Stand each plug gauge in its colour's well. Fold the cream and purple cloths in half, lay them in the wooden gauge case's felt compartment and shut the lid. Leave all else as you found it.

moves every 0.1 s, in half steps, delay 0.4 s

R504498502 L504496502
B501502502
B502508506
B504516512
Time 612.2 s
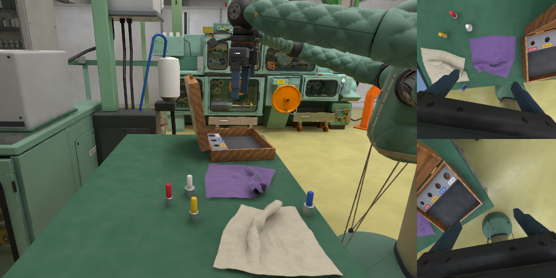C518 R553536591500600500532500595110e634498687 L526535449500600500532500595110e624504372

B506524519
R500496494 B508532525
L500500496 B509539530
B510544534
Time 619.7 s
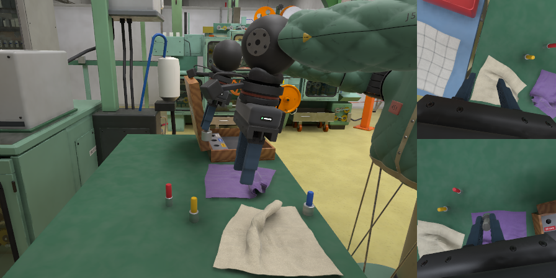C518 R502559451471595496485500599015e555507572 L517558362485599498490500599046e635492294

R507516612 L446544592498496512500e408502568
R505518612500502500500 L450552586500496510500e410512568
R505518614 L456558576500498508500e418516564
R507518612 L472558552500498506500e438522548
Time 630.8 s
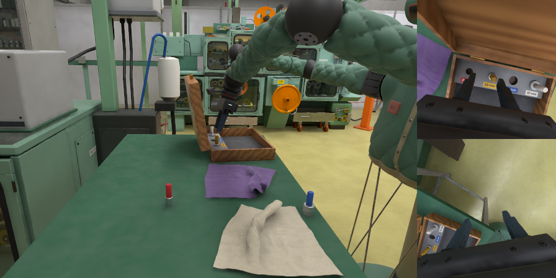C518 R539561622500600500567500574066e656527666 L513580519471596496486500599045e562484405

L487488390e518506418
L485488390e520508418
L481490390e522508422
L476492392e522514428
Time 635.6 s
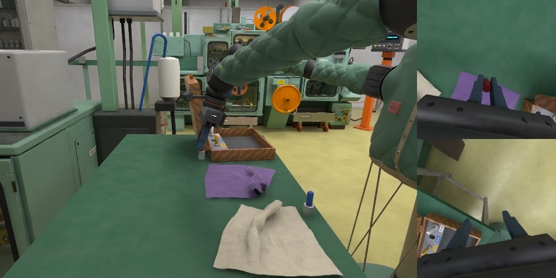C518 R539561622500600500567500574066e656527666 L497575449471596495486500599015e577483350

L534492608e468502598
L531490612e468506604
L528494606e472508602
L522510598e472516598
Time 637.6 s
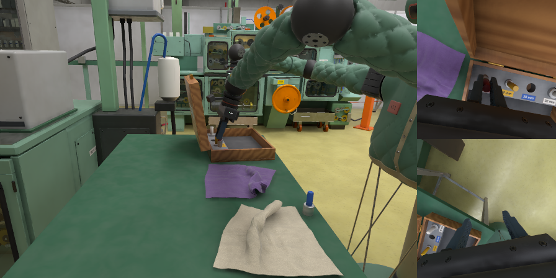C518 R539561622500600500567500574066e656527666 L513588509471596496485500599015e561487397

L502500498
hold
hold
L502504498
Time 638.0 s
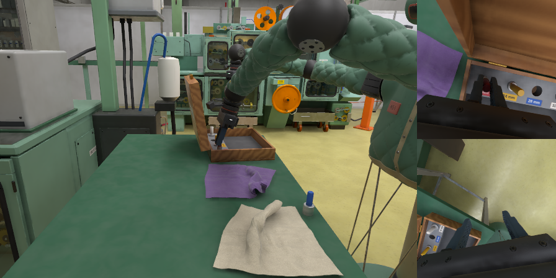C518 R539561622500600500567500574066e656528666 L513593509471596496485500599015e560489399

L502512498
L502512498
L502506498500500500517
hold
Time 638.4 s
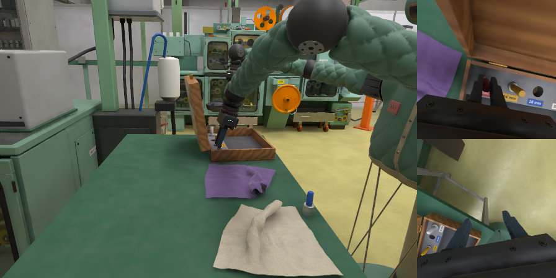C518 R539562622500600500567500574066e656528666 L513594509471596496485500599015e560489399

L504496498
L502494498
L502488498
L504466498
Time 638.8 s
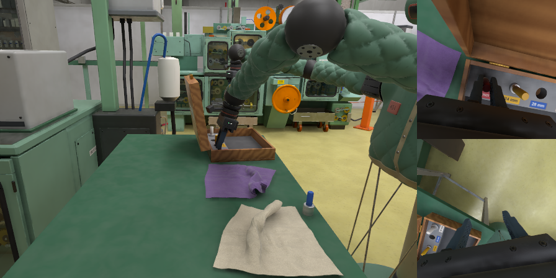C518 R539562622500600500567500574066e656528666 L513596509471596496485500599016e560491399

L508442496500500500514e506478502
L526424482500496500500e514460488
L546426460500490500500e520456470
L554450430500484500500e522464448
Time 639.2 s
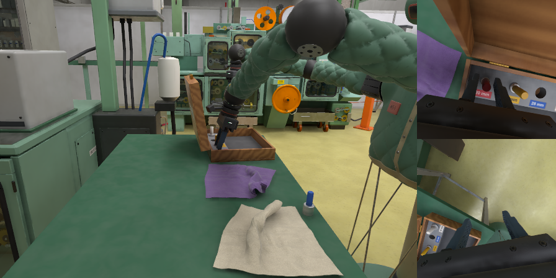C518 R539562622500600500567500574066e656528666 L513595509471596496485500599032e560491399

L554474406500478500500e522474434
L554492392500474500500e522482428
L556496392500474500500e524488428
L556496392500474498500e528488426
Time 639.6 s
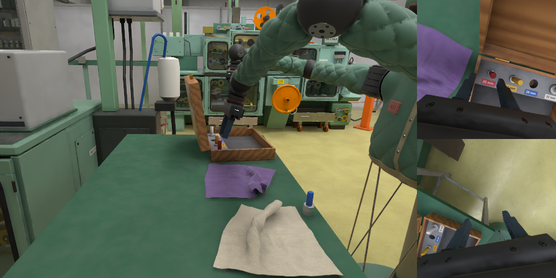C518 R539562622500600500567500574066e656527666 L519581504471596495481500598046e563482394

L556494392500474498500e532488424
L556492392498474500500e534488424
L557492390498474500500e536492424
L556494392500474498500e540492422
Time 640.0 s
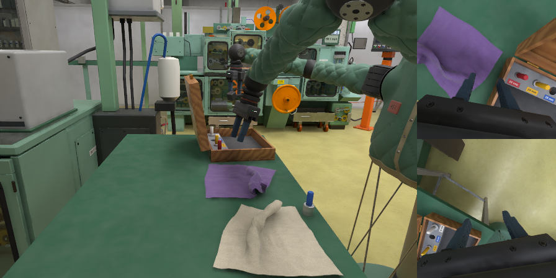C518 R539562622500600500567500574066e656527666 L530580483472596490464499593046e570475378

L556496392500474498500
L556494394500474500500
L554494394498474500500e548502422
L556494392498472500500e554504420
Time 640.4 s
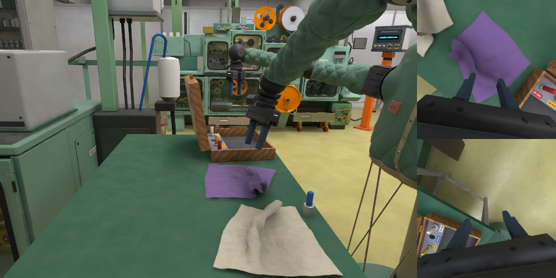C518 R539561622500600500567500574066e656528666 L542579461475596485448500585046e579471360

L556494392498474498500e560506418
L556494392500474498500e566512416
L556496392500474500500e570522412
L554506398500476500500e562560404
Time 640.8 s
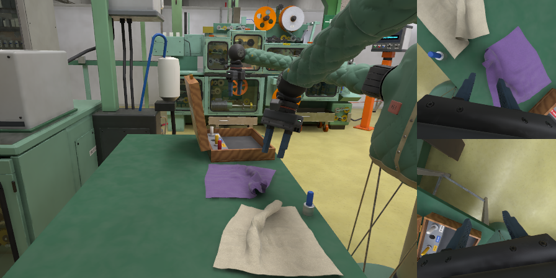C518 R539561622500600500567500574066e656527666 L553578440478596481433499574046e590470342

L550516408500478500500e554590404
L536532432498484498500e528594430
L518540464498492500500e500564474
L506528490498496500500
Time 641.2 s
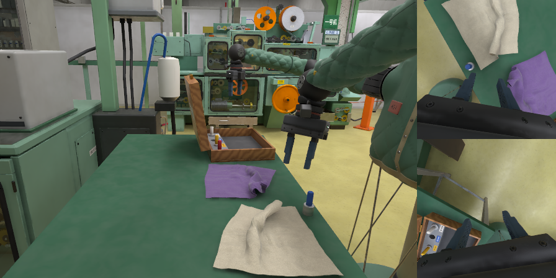C518 R539561622500600500567500574066e656527666 L564578418482596477421499561046e605472322

hold
L502498500500500500500
hold
L502502496
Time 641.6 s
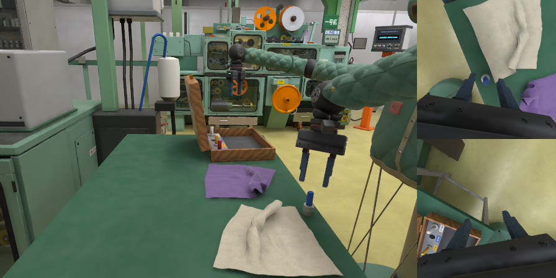C518 R539561622500600500567500574066e656527666 L570585407485596475415500553046e614489307

L500516500
L500534504
L500548506
L502554504500500500490e468560504
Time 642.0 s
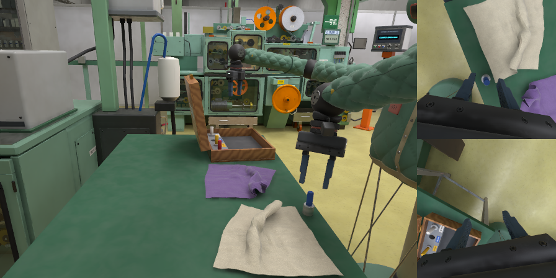C518 R539561622500600500567500574066e656527666 L571585407485596475415500553046e614489307

L504546500e476560498
L504534498502500500460
L502516498502500502464
L502508500500500500500
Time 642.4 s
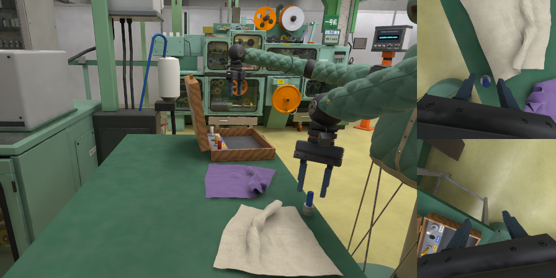C518 R539562622500600500567500574066e656527666 L570593408485596475415500553046e610492308

hold
L502508498
hold
hold
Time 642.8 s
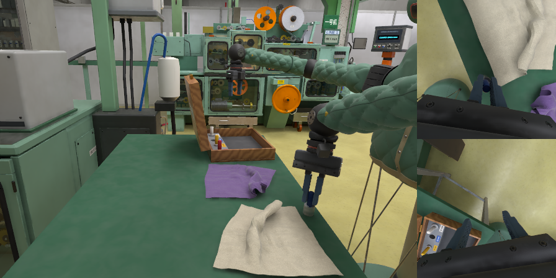C518 R539561622500600500567500574066e656527666 L570598408484596475415500553015e608500307

L502484498
L502456500
L502420502e518462498
L500398508e516450506
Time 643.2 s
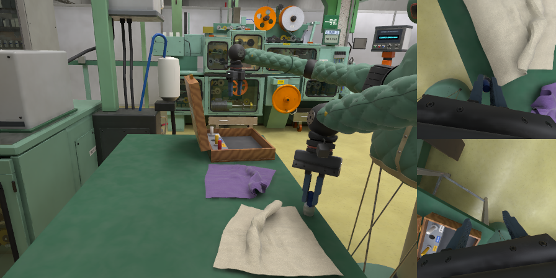C518 R539562622500600500567500574066e656527666 L570598408485596475415500553015e608500307

L490400530500504500500e494446524
L478416556500510500500e464446550
L464448582500514500500e432456578
L458478598500514500500e416470590
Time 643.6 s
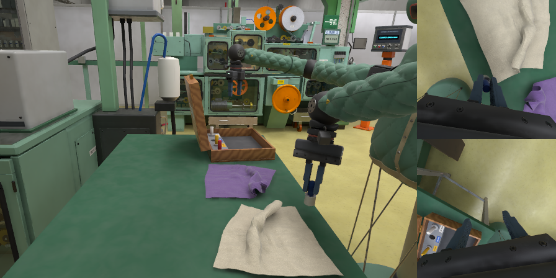C518 R539562622500600500567500574066e656528666 L570588408485596475415500553015e610497306

L456496604500514500500e410482598
L458498604502516502500e416488600
L458498602502516502500e422492598
L460496602502516502500e428496600
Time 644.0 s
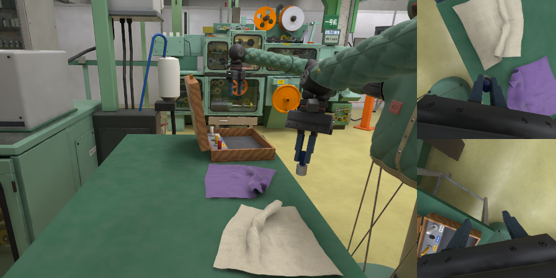C518 R539561622500600500567500574066e656527666 L564574421484596476419501558015e605486315

L458498604500516500500e430500604
L456498606500516500500e434504604
L456498606502516502500e442506602
L458498604502516502500e448510598
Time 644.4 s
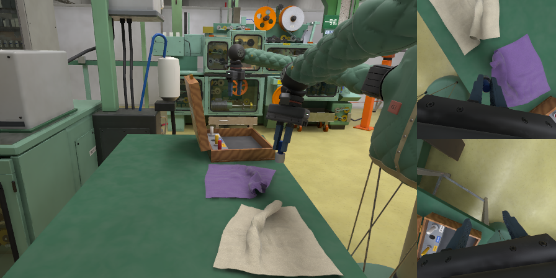C518 R539562622500600500567500574066e656527666 L556574440481596478425501566015e589482334

L458498604502516500500e450514602
L458498604500516500500e454514600
L458498602500516502500e458518602
L456498604502516502500e462522602
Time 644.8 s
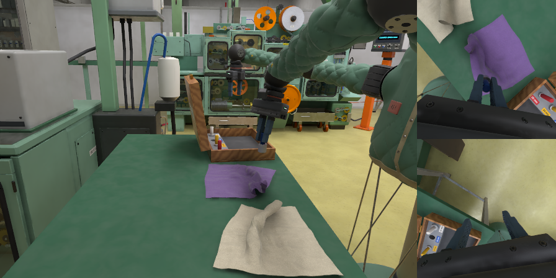C518 R539562622500600500567500574066e656527666 L546574465478596480433500575015e576481354

L456498604502516502500e466524600
L458498602502516500500e470524602
L458498604500516500500e474526604
L456496604500516502500e476532604
